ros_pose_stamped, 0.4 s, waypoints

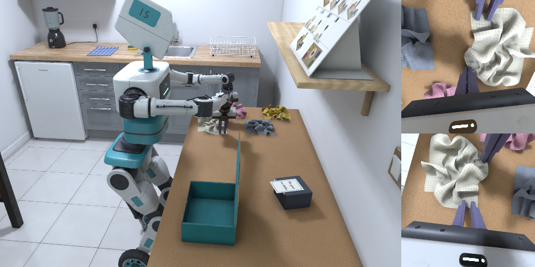R 417 202 817, -5 32 -95, 99 15 0, 16. L 428 354 823, 0 0 -100, -95 -32 0, 2. Base. Camera 515 -1454 1673, -12 88 -47, 99 14 0
right_pose: {position: {x: 0.4171, y: 0.2017, z: 0.8170}, orientation: {x: -0.642, y: -0.748, z: -0.107, w: 0.126}}
right_gripper: {position: 0.0158}
left_pose: {position: {x: 0.4276, y: 0.3545, z: 0.8228}, orientation: {x: 0.813, y: -0.582, z: -0.001, w: 0.001}}
left_gripper: {position: 0.0023}
base: {forward: 0.0000, left: 0.0000, turn_left: 0.000}

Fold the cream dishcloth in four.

right_pose: {position: {x: 0.4232, y: 0.1588, z: 0.8140}, orientation: {x: -0.656, y: -0.744, z: -0.081, w: 0.092}}
left_pose: {position: {x: 0.4295, y: 0.3291, z: 0.8228}, orientation: {x: 0.801, y: -0.599, z: -0.001, w: 0.000}}
left_gripper: {position: 0.0000}
